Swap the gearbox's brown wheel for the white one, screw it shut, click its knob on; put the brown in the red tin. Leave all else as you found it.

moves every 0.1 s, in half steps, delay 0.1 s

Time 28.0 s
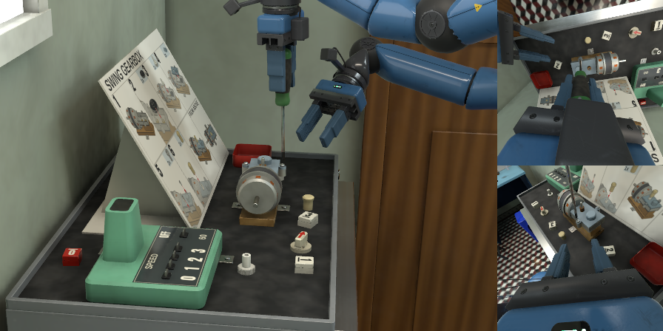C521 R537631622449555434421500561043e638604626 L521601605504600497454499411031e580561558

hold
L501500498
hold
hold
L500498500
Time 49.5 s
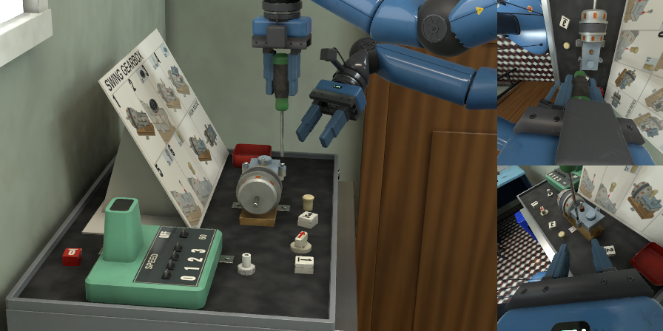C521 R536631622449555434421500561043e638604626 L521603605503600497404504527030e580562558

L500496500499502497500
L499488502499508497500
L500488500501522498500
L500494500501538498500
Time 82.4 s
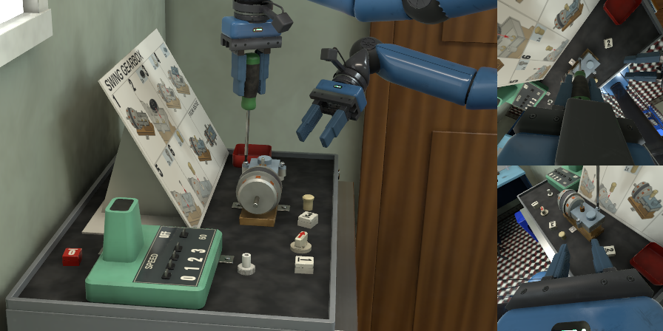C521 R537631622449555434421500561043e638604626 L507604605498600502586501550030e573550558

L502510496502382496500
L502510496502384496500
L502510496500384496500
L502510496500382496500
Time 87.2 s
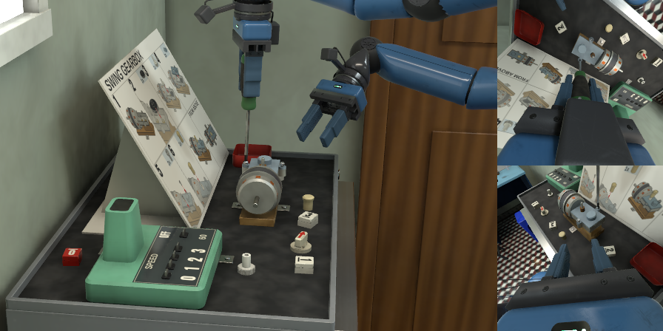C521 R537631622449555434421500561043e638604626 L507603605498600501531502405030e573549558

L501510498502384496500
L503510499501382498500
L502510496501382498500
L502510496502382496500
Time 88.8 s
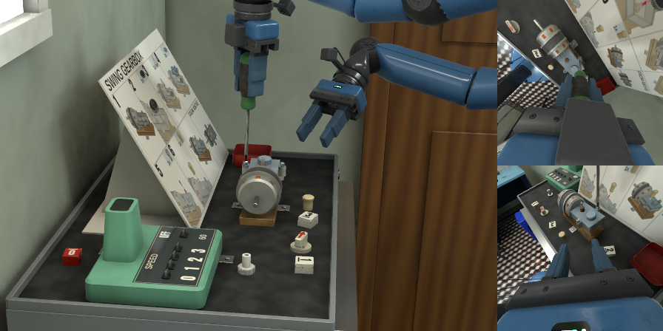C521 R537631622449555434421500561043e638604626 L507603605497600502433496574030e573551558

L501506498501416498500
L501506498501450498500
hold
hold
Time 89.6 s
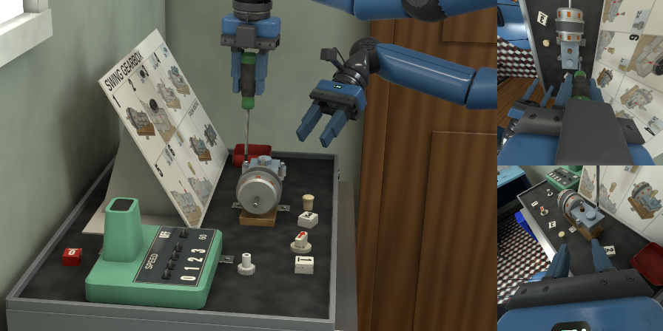C521 R536631622449555434421500561043e638604626 L507603606498600501403498524030e573550558

L500494500500538500500
L501496498500566500500
L501496498499594502500
L500498500499608502500
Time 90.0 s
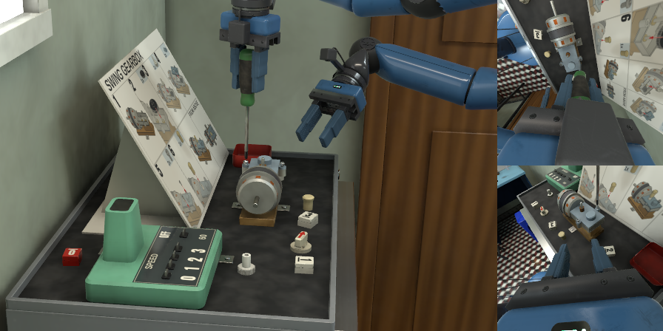C521 R536631622449555434421500561043e638604626 L506602605498600501420498561030e572548558

L500500500497612501500
L500500500497614501500
L502498501497616501500
L502498501497616501500
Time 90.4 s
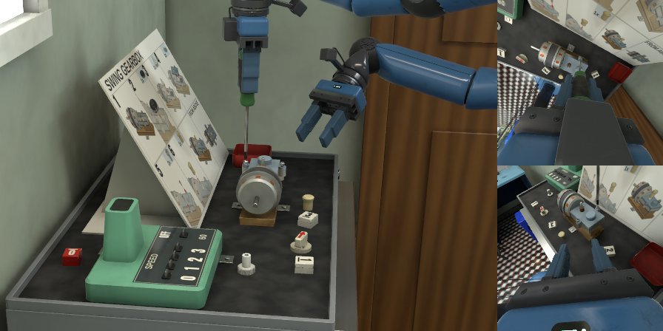C521 R536631622449555434421500561043e638604626 L506602606499600501495498600030e572548558

L500498500499614502500
L500498500499614502500
L501500498497616501500
L500498500497616501500
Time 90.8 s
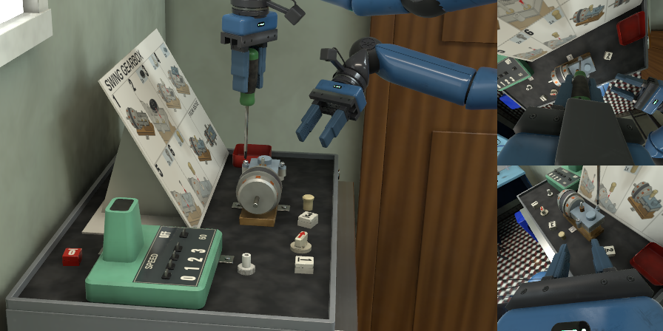C521 R536631622449555434421500561043e638604626 L506602606499600502575500567030e572548558

L502498501497614501500
L502500501499616502500
L503500499499616502500
L501498498499614502500
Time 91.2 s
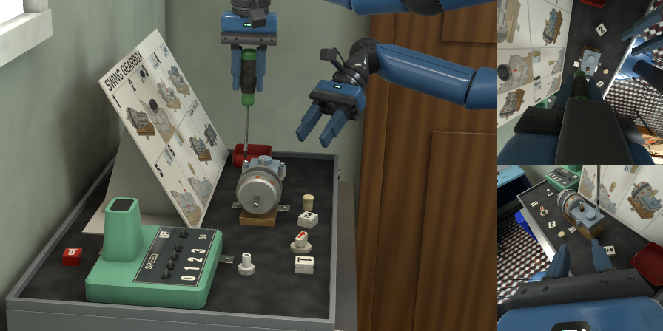C521 R536631622449555434421500561043e638604626 L506602606499600501599501483030e572547558

L500498500498614504500
L500498500496616503500
L500500500497616501500
L500498500497614501500
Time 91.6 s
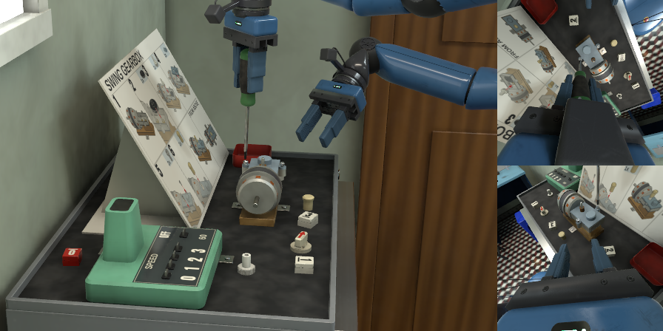C521 R536631622449555434421500561043e638604626 L506602606498600501549502413030e572548559

L501500498499612502500
L503500499499600502500
L501502498499582502500
L501506498498548499500
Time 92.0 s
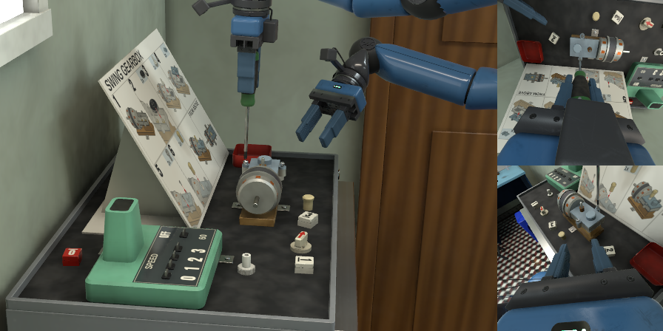C521 R536631622449555434421500561043e638604626 L506602606498600501472501404030e572549558

L503512499498512499500
L503510499500482500500
L504510497500458500500
L504510497501432498500
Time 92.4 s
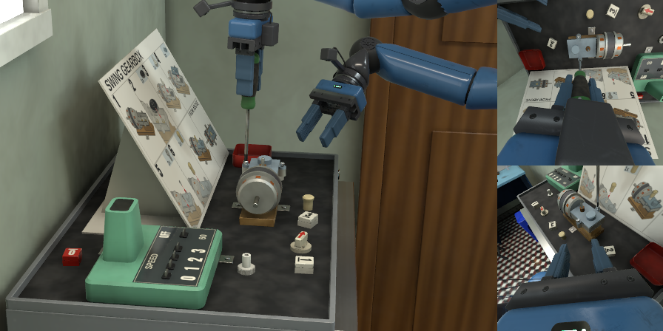C521 R537631622449555434421500561043e638604626 L507603605498600501469500405030e572549558

L504510497502408496500
L502510496502396496500
L503510499502390496500
L503510499501388498500
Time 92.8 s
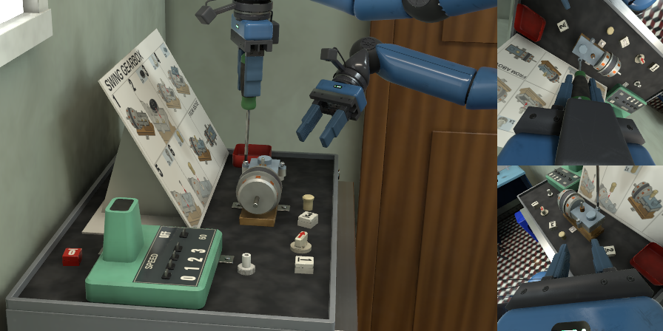C521 R537631622449555434421500561043e638604626 L507603605498600502527502404030e573550558

L503510499501388498500
L501510498502388496500
L501510498502388496500
L501510498502388496500
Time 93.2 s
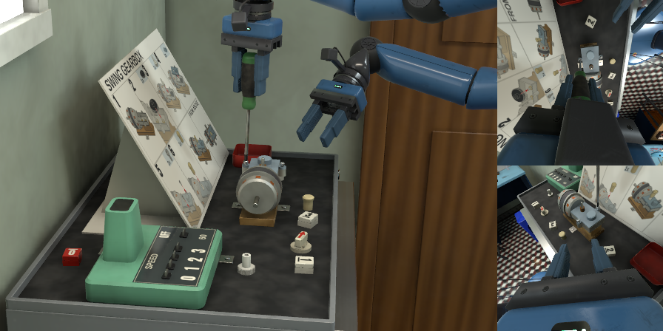C521 R537631622449555434421500561043e638604626 L507603605498600502594503467030e573550558

L501510498502390496500
L501510498502388496500
L501510498502388496500
L501510498502388496500
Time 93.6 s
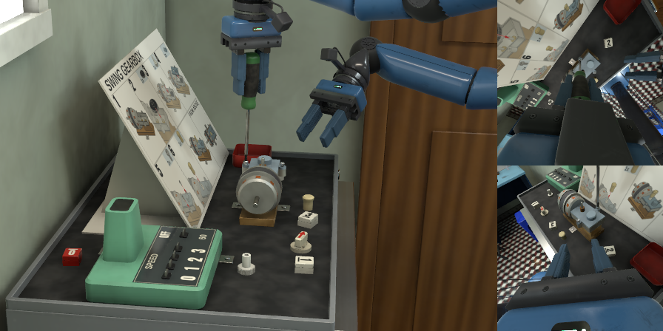C521 R537631622449555434421500561043e638604626 L507603605498600502587501549030e573550558

L502510496501388498500
L502510496501388498500
L501510498502388496500
L501510498502390496500
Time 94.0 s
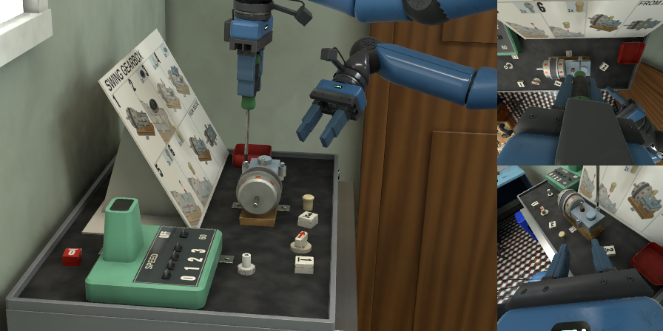C521 R537631622449555434421500561043e638604626 L507603605497600502520498598030e573551558

L502510496502390496500
L502510496502388496500
L501510498500388496500
L503510499500388496500
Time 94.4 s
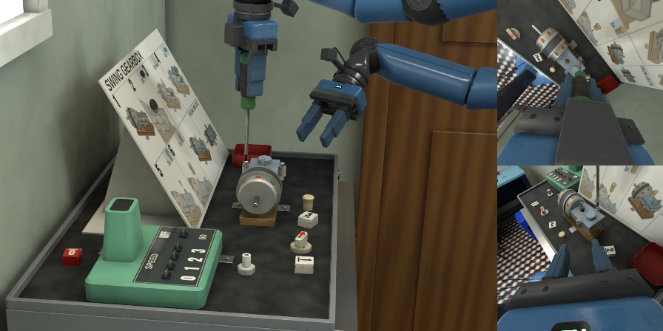C521 R537631622449555434421500561043e638604626 L507603605497600502440497580030e573551558

L504510497501390498500
L503508499501402498500
L501506498500420496500
L500504500499454497500
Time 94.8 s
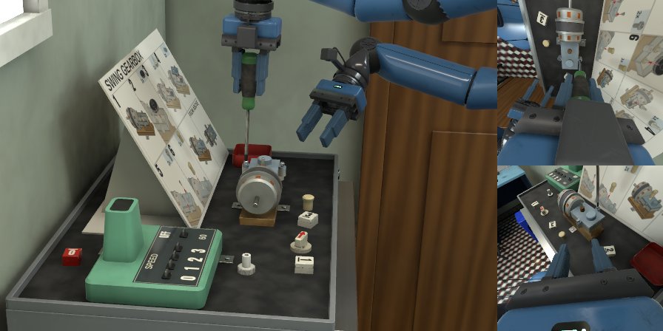C521 R537631622449555434421500561043e638604626 L507603605497600502403497523030e573551558

L501504498499484497500
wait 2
L503502499
L503500499
L503494499
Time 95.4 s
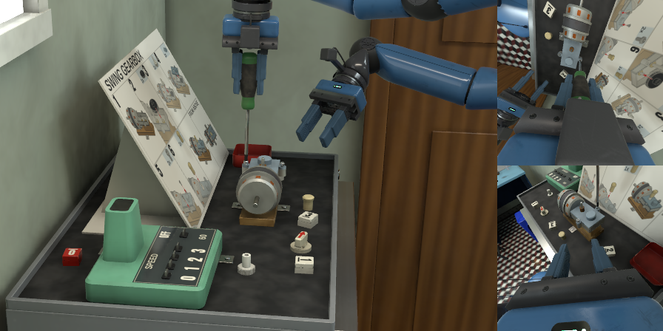C521 R536631622449555434421500561043e638604626 L507603605498600501400498503030e573549558

L501486498
R497498496505498498500 L501478498
R490496493514496498497 L501474498500500500500
R482492486525492495500 L500474491501500503500
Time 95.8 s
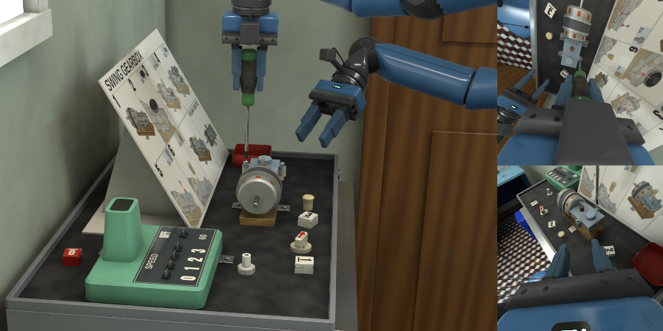C521 R536631622450556434421500561043e638604626 L507601605499600501400499503030e572549558

R474490480536488491500 L496476478502502505500
R467490477545484487500 L493480456504504511500
R462488474548480484496 L491480435506506514500
R462484474549478482500 L488484413506508519500
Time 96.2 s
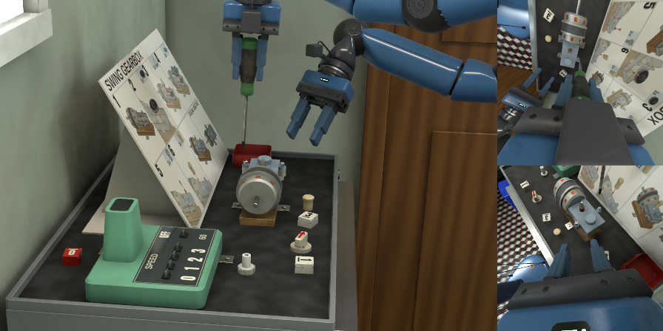C521 R532629619457571445416491554040e629601625 L506596602495600502400495504030e574556555

R463484475548476482500 L488486400506510523500
R463482475545476478500 L488486395505510525500
R465480476543476477497 L488484395505510525500
R468482479540476478500 L486484394503510524500
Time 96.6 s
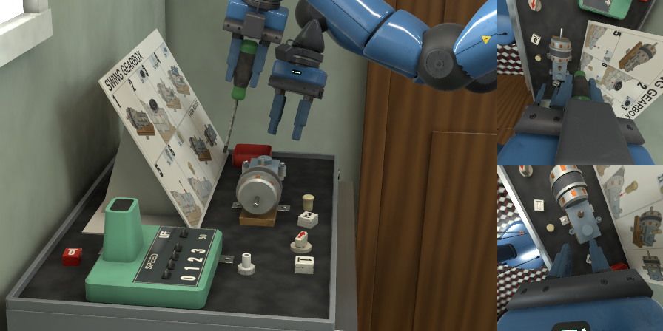C521 R522626612479594473406489531036e611592620 L503592580477597509403476510030e579574542

R472484481536476478500 L485486396503508524500
R479486485527482482500 L485484396505508525500
R487490491516490490500 L488484395505510525500
R495494497506496496500 L490482396503508526500
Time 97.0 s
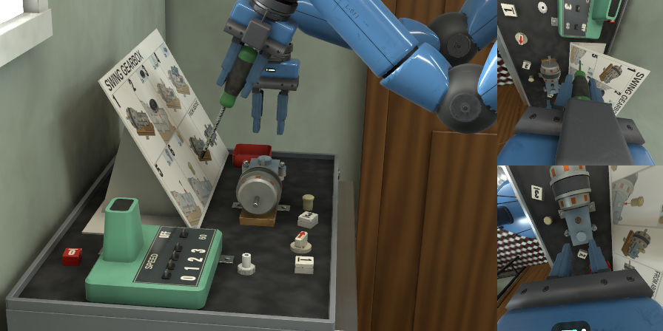C521 R515622608498600497401499513033e595579612 L500589556459590515411457516030e584584528

R500496500 L489482398503508526500
R502498501500500500500 L489482398503508526500
L487482397502508528500
L486482399503508526500
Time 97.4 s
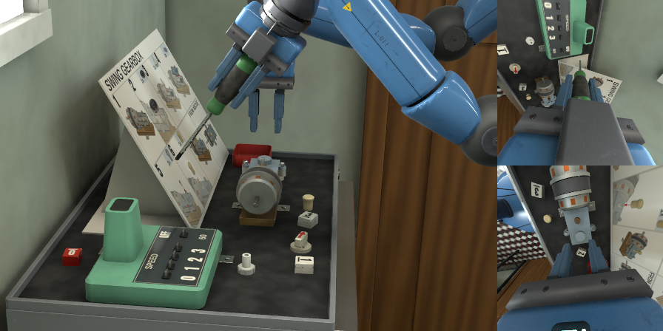C521 R515622608500600500401500511033e593577611 L497585533444580521422440520030e589591514

L489484407502506523500
L492488431502504519500
L497492458501502512500
L498494481
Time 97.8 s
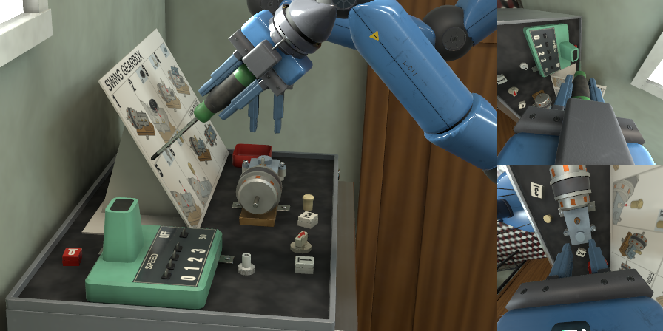C521 R514622607500600500401500511033e593577611 L494582513432568525435427523030e594594504

hold
hold
hold
hold
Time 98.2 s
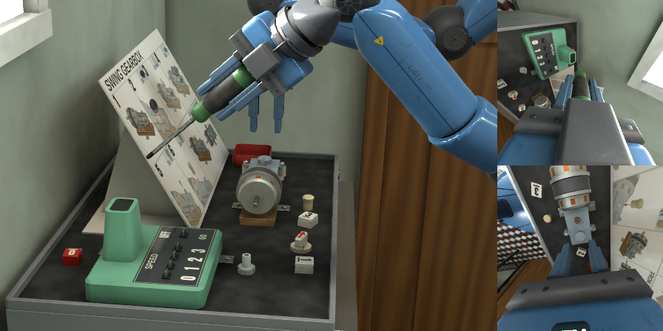C521 R515622608500600500401500511033e593577611 L494581511430567525437426523030e595594503

hold
hold
R502506501
R502512501
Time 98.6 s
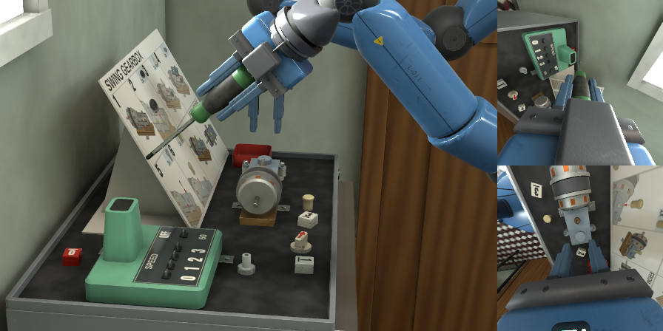C521 R514622607500600500401500511033e593577611 L494581511430567525437426523030e595594503

R500524500
R500532500
R501540498
R501542498
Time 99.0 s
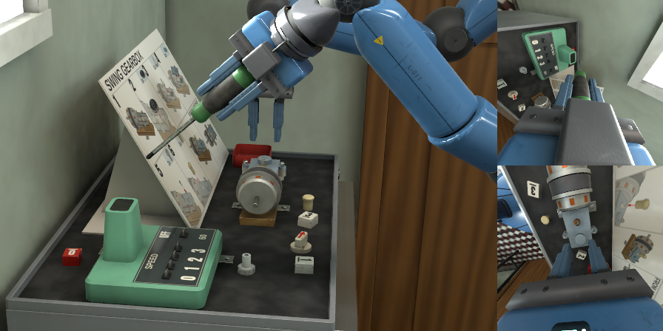C521 R515627608500600500401500511033e594577611 L494581511430567525437426523030e595594503

R500536500
R502528501
R502520501
R500516500
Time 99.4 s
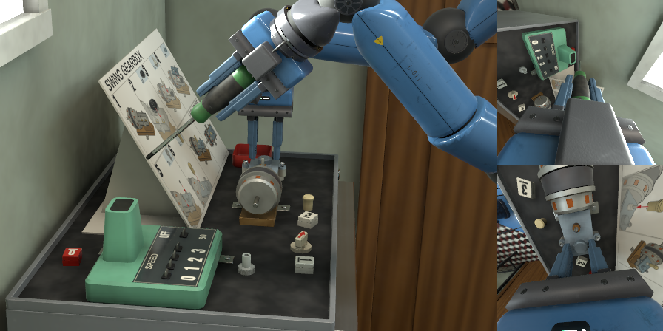C521 R514634607500600500401500511033e594578611 L494581511430567525437426523030e595594503

R500510500
R500504500
R500504500
hold
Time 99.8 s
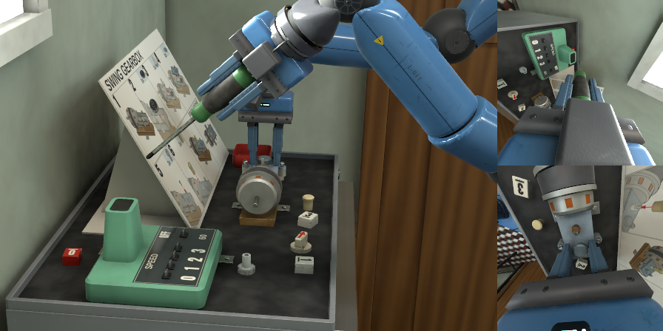C521 R515637607500600500401500511032e594578611 L494581511430567525437426523030e595594503

hold
R500504500500498500468
hold
hold
hold
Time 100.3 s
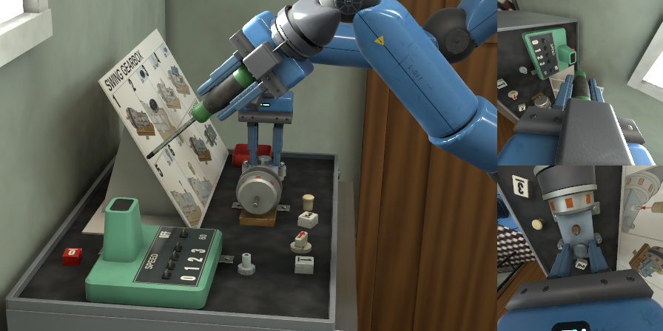C521 R514637607500600500401500510033e594578611 L494581511430567525437426523030e595594503

hold
hold
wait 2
R502502501
R502500501
